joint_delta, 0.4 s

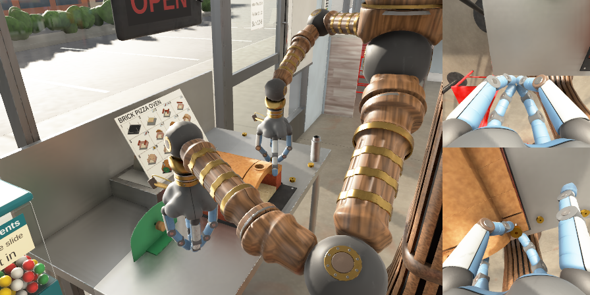R joints 41 91 -122 126 71 -64 -116, 490 -143 138, 0 0 -100, -91 -42 0, 21, tips 0 -20 178, 123 0 175, 0 21 178, -121 0 175. L joints 98 62 -96 127 64 -102 163, 451 478 199, 0 0 -100, 71 -71 0, 5, tips 0 12 179, 13 0 180, 0 -12 179, -14 0 180. Torso joints 452. Base. Camera 31 1024 787, 47 -77 -43, -86 -50 -4

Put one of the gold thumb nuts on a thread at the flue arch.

R493491484489485511503485t500510495i506500496m501486493r500500500 L500500500500500500500499t500499500i499500500m501500500r501500499 B500500500
